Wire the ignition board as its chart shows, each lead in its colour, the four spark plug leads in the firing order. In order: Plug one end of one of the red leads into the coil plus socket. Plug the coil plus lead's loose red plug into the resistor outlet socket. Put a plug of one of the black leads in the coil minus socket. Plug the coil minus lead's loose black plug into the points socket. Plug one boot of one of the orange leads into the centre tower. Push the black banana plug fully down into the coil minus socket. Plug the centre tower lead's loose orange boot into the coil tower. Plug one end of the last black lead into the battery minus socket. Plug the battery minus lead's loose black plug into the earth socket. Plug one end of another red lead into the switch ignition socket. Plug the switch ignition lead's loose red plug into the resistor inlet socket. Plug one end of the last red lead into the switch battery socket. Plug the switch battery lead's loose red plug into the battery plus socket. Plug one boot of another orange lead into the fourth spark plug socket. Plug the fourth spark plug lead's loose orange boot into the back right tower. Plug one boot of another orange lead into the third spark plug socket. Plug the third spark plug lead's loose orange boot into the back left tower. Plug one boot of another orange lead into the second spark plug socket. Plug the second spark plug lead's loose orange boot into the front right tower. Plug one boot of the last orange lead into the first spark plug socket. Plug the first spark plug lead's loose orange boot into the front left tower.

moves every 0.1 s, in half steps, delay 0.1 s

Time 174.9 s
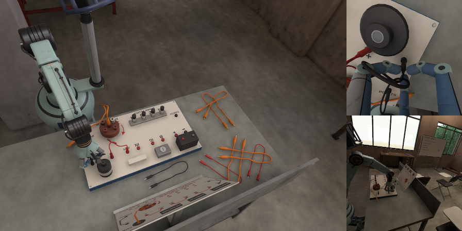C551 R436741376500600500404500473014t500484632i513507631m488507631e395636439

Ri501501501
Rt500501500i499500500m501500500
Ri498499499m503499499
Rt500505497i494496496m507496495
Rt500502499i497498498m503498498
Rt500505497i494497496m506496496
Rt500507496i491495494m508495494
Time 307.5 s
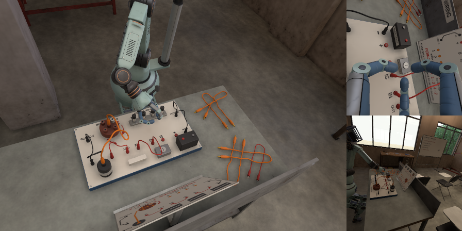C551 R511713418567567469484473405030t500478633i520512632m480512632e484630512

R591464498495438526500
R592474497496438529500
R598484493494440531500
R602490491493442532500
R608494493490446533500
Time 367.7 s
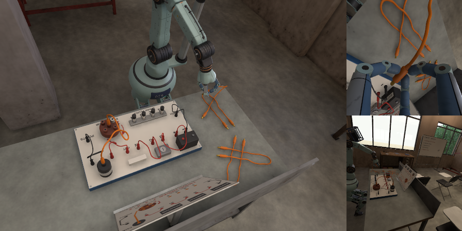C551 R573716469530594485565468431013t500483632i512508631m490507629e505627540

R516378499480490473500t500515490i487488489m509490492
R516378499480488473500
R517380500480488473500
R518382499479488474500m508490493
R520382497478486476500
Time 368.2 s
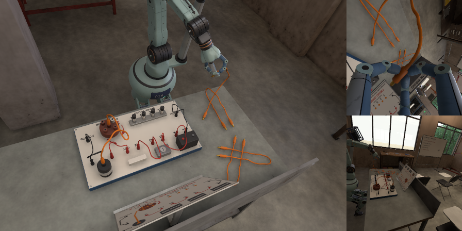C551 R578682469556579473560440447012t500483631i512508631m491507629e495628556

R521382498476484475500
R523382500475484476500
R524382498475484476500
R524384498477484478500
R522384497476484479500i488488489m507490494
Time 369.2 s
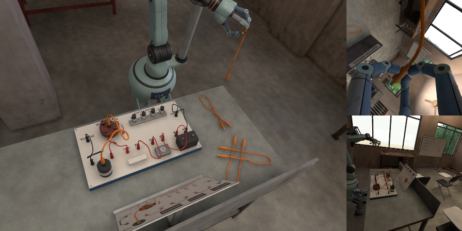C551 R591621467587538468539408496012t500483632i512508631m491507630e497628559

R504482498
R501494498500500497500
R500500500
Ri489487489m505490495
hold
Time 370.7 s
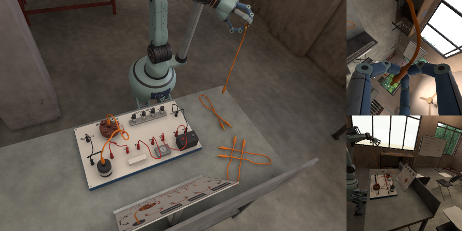C551 R592617467588534468536407500012t500483631i512508631m491507630e498628558

hold
hold
hold
hold
hold
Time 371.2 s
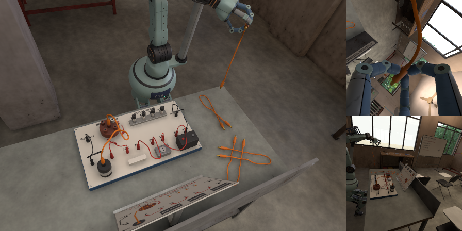C551 R592617467588534468536407500012t500483631i512508631m491507630e498628558

Rt500516488i490487490m502490497
hold
hold
hold
hold
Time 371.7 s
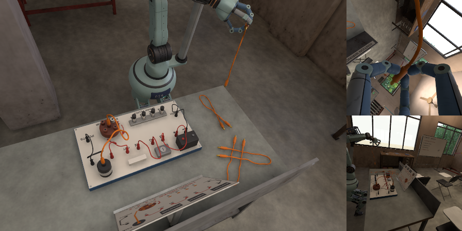C551 R592617467588534468536407500012t500483631i512508631m491507631e498628558

hold
hold
hold
hold
hold
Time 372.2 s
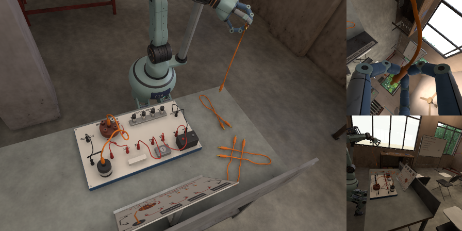C551 R592617467588534468536407500012t500483631i512508631m491507631e498628558

Rm501490497
hold
hold
hold
hold
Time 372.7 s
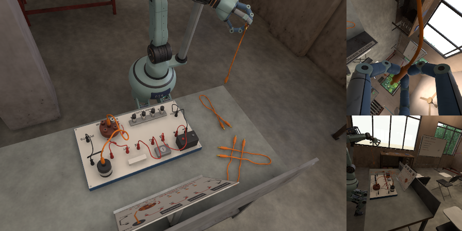C551 R592617467588534468536407500012t500483631i512508631m490507631e498628558

Rt500516487i491486490
hold
hold
hold
hold
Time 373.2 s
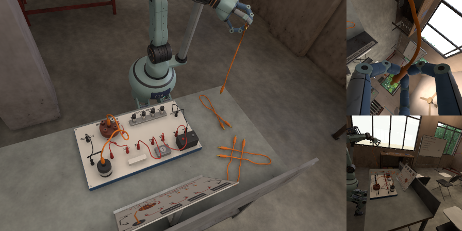C551 R592617467588534468536407500012t500483631i512507631m490507631e498628558

hold
hold
hold
hold
hold
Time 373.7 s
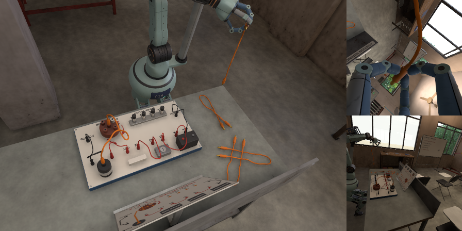C551 R592617467588534468536407500012t500483631i512507631m490507631e498628558

hold
hold
hold
hold
hold
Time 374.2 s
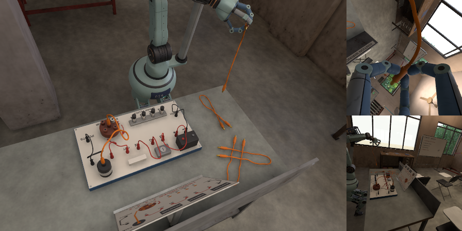C551 R592617467588534468536407500012t500483631i512507631m490507631e498628558

hold
hold
hold
hold
hold
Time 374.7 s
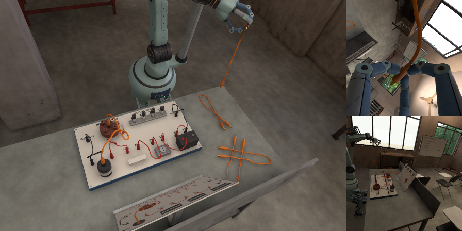C551 R592617467588534468536407500012t500483631i512507631m490507631e498628558

hold
hold
hold
hold
hold
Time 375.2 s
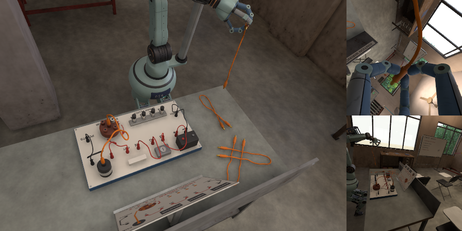C551 R592617467588534468536407500012t500483631i512507631m490507631e498628558

hold
Rm500489497
hold
hold
hold
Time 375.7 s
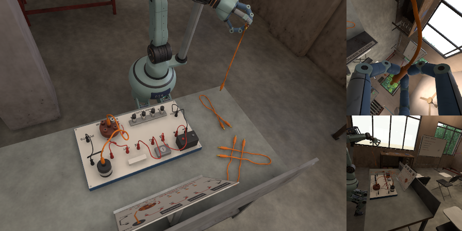C551 R592617467588534468536407500013t500483631i512507631m490506631e498628558

hold
hold
hold
hold
hold
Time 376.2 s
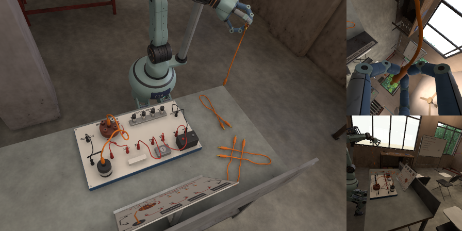C551 R592617467588534468536407500013t500483631i512507631m490506631e498628558

hold
hold
hold
hold
hold
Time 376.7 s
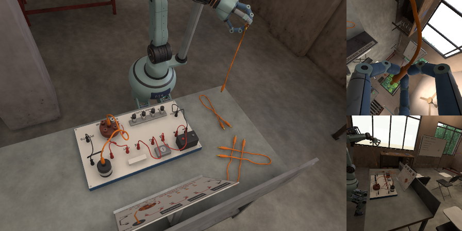C551 R592617467588534468536407500013t500483631i512507631m490506631e498628558

hold
hold
hold
hold
hold
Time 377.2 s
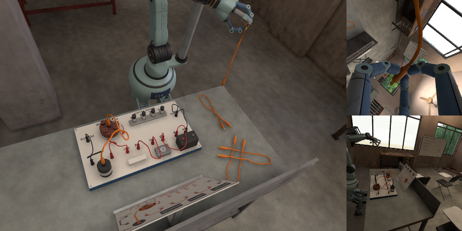C551 R592617467588534468536407500013t500483631i512507631m490506631e498628558

hold
hold
hold
hold
hold
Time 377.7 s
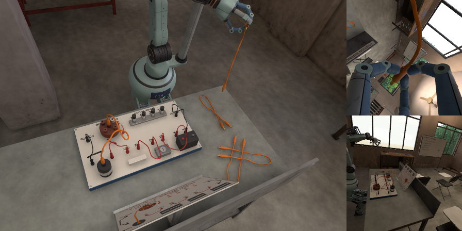C551 R592617467588534468536407500013t500483631i512507631m490506631e498628558

hold
hold
hold
hold
hold
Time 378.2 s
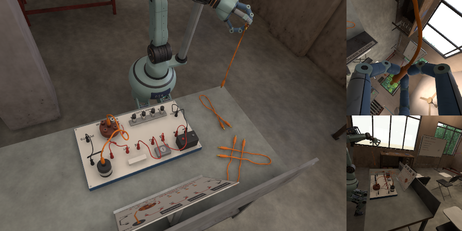C551 R592617467588534468536407500013t500483631i512507631m490506631e498628558

hold
hold
hold
hold
hold
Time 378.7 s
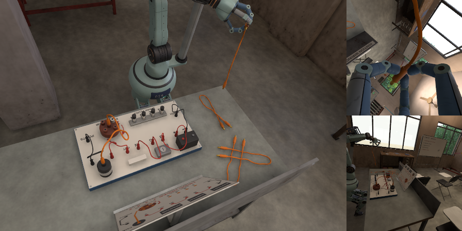C551 R592617467588534468536407500013t500483631i512507631m490506631e498628558

hold
hold
hold
hold
hold
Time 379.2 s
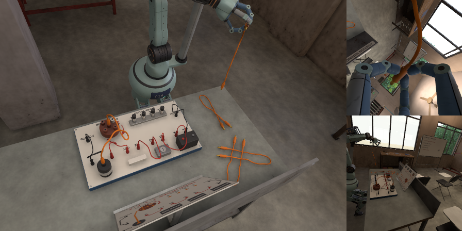C551 R592617467588534468536407500013t500483631i512507631m490506631e498628558

hold
hold
hold
hold
hold
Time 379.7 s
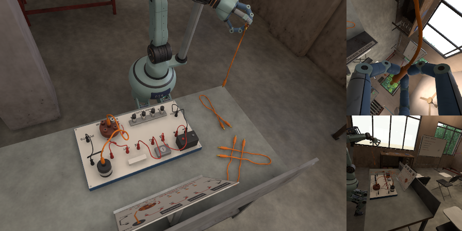C551 R592617467588534468536407500013t500483631i512507631m490506631e498628558

hold
hold
hold
hold
hold
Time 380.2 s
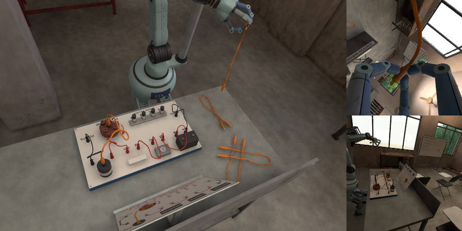C551 R592617467588534468536407500013t500483631i512507631m490506631e498628558

hold
hold
hold
hold
hold
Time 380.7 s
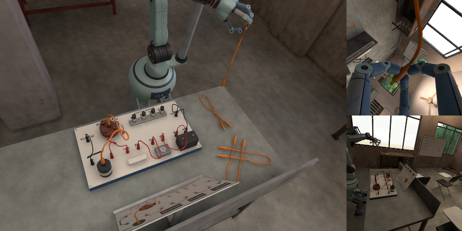C551 R592617467588534468536407500013t500483631i512507631m490506631e498628558

hold
hold
hold
hold
hold
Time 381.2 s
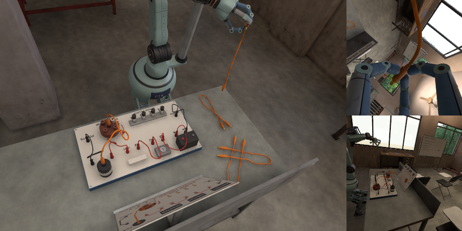C551 R592617467588534468536407500013t500483631i512507631m490506631e498628558

hold
Rt501516488i491487491m501489496
hold
hold
hold
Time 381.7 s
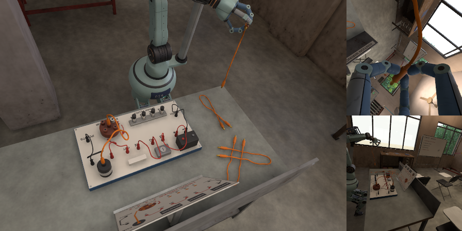C551 R592617467588534468536407500012t500483631i512507631m490506630e498628558

hold
hold
hold
hold
hold
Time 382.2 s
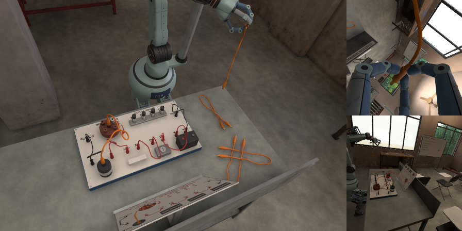C551 R592617467588534468536407500012t500483631i512507631m490506630e498628558

hold
hold
hold
hold
hold
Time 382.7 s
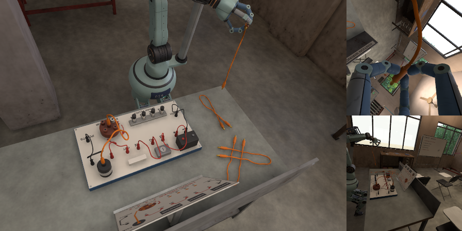C551 R592617467588534468536407500012t500483631i512507631m490506630e498628558

hold
hold
R494500488496504502500
R488502473492510504500
R478504453487516508500
R468508436480522510500
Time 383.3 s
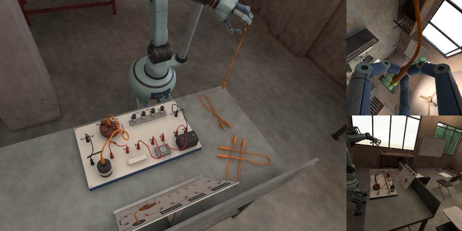C551 R590618464587535464538407501012t500483631i512507631m490506630e498628558

R461512418478528513500
R457518410478532516500
R462532421485526516500
R470548437496518512500
R480566457511512508500
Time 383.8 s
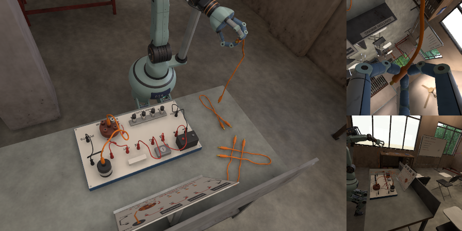C551 R580623443571536439550414507012t500483631i512507631m490506630e502627556

R486582475524504505500
R490592487533500502500
R486596495538500499500t500512492i495490494m499492498
R471590496537504498500t500513491i493489493m501491497
R452582497535508496500t500515490i492488491m503490496
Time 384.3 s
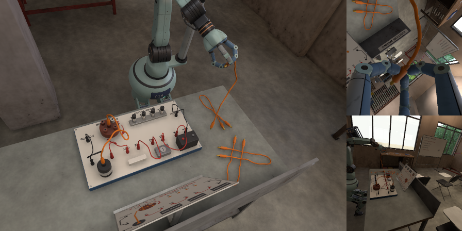C551 R576646436567552447553417485013t500483631i512507631m490506630e507627551

R430576497535514494500t500517488i490487490m504490495
R412568494533520492500t500516489
R400564493532524491500
R395562494531526488500
R394560495531528486500
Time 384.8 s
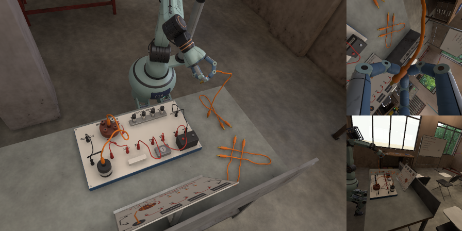C551 R555666435564563456543423452012t500483631i512507631m490506630e514627549

R392562497532528481500
R394564495531528478500
R395566494531528476500
R394566495529528472500
R395568496528528466500t500516488i491487490m502490496
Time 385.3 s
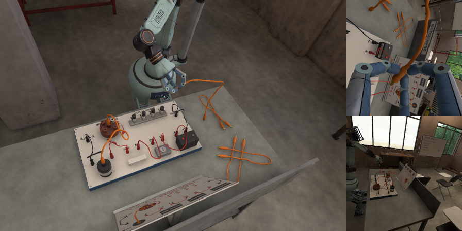C551 R526683434565563457512436424012t500483631i512507631m490506630e518628539

R397570498526528462500
R397572498523528460500
R400574497521526456500t500515489i493488492m500491498
R407576498520524453500i492487491m501490497
R421582498519522454500t500512492i495490494m499493499
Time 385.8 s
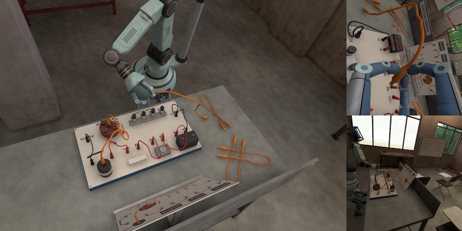C551 R498702433575546452470459414013t500483631i512507631m490506630e504631517

R437582500516518459500
R457570500511514468500
R474556501508508476500t500514491
R487538500505504486500
R496522499
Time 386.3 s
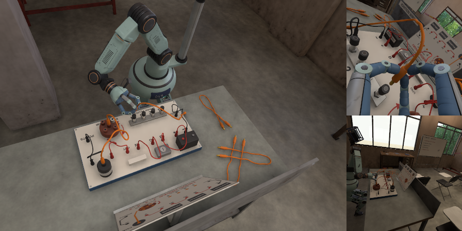C551 R483721432580525446447486416013t500483631i512507631m490506631e482643500

hold
hold
R500500500
hold
hold
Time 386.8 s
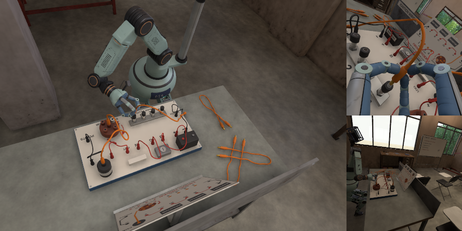C551 R482724432580525445447488416013t500483631i512507631m490506631e480644498

hold
hold
R499502502497500500500
hold
R500504500496500499500
R500506500
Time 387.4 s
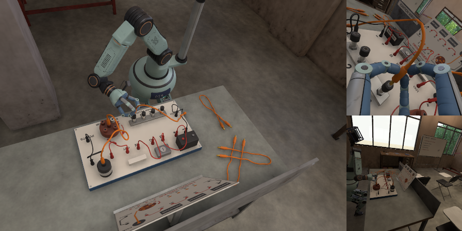C551 R482724432580524445447486417013t500483631i512507631m490506631e480644498

R501510498497500500500
R502510497
R501508496
R500506497
hold
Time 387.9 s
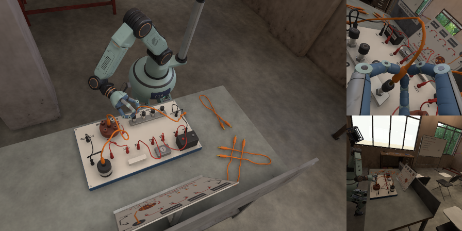C551 R482726432580523444447485417013t500483631i512508631m490506631e479646497

hold
hold
R498500503t500511493i496491495m499494499
R494500505t500510494i497493496m498495500
R494500505t500509495i498493496m498496500
R494500505
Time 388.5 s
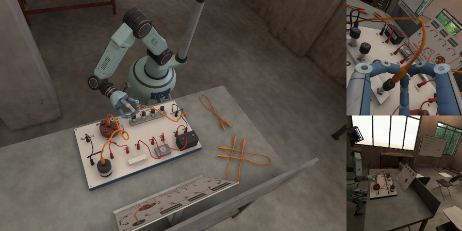C551 R482727432580523444447485417014t500482631i512508631m489506631e478646497

R491500506t500508495i498494497m499497499
R491500506t500508496i498495498
Rt500508495m500496498
Rt500509495i497494497m502496498
Rt500510494i496493496m503495497
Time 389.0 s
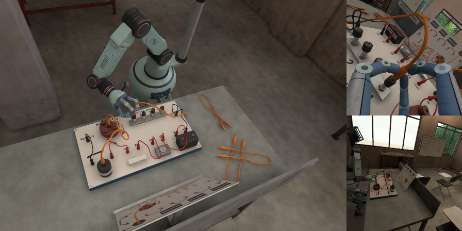C551 R480726434580523444447485417015t500482632i513508631m487507632e477646497

Rt500509494
Rm502495497
Rt500511493m503495497
R497502500t500517488i488488489m512490489
R496504502t500523481i480484479m520485479
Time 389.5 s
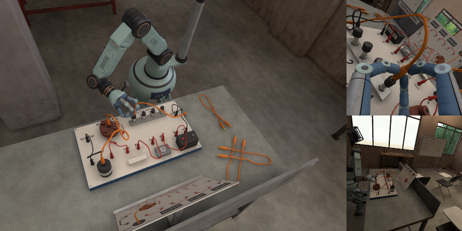C551 R480726434580523444447485417015t500483632i513508631m488507632e477646497

R496506502t500524480i478483477m521484477
R496506502i480483479m517484479
R497510500t500522482i482482481m513483482
R497512500i484482483
R499512502t500522481m511483483
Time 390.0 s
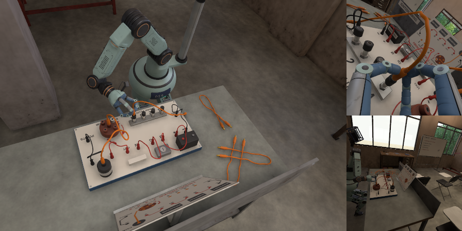C551 R480727434580523444447485417009t500484631i509508628m496508629e477646497

R499516502
R498518499
R498520499t500521485i480485480m515485479
R498522499
R497524498
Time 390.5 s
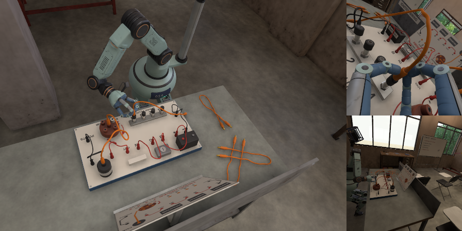C551 R480728434580523444447484417009t500485631i510509628m497508629e476647496

R497524498
hold
R496518499
hold
hold
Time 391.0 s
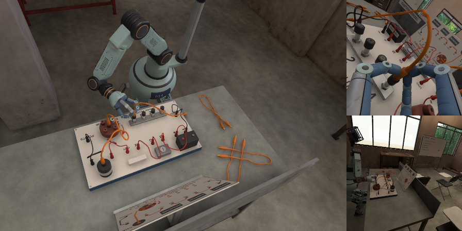C551 R480730434580523445447485417010t500485631i510509628m497509629e476647496

R496514499
R496512499t500519486i481486482m514488481
R496510499t500509494i490493493m507493492
R496506499t500499500i499500500m500501500
R496502499t500497500i502501500m498501500
R496498499t500500499i500499500m499500500
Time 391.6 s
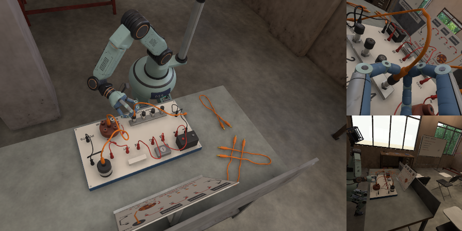C551 R480730434580523445447485417012t500483631i511510629m497510629e476647496

R497496500t500500499i501500500m498500499
Rt500499499i502501500m498501500
R495496504t500495500i508503502m489504502
R487494508t500497501i505500503m490501503
R480486513t500497501i506501502m489502502
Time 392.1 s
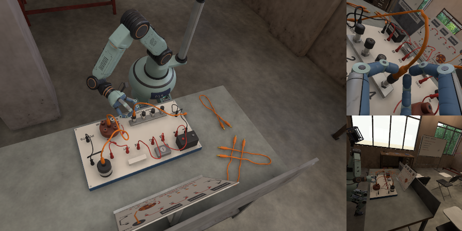C551 R479729434580523444447485417022t500478631i515511630m490511630e476647497

R477476518t500499501i503500502m493500502
R477464520499498504500t500499501i503501501m494501501
R479456522498494509500
R492452521495488516500
R504452521492480527500t500499500i501500500
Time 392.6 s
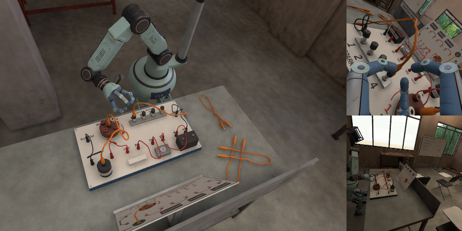C551 R473720440580526447450481415031t500476633i520512632m480512632e476643502

R522458521491470536500m499500500
R536470522488462543500
R546480522488456546500
R551486526488454546500
R552492527489450544500
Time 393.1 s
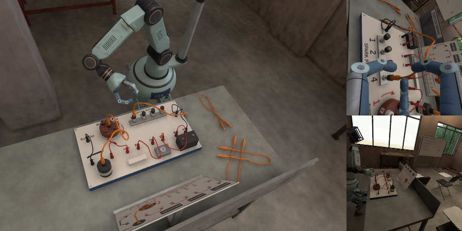C551 R482712447579553469491460409033t500475633i521512632m479512632e490636510

R554494525489448542500
R552494524488446539500
R551494526488444536500
R552494524489444534500
R550494523489444532500
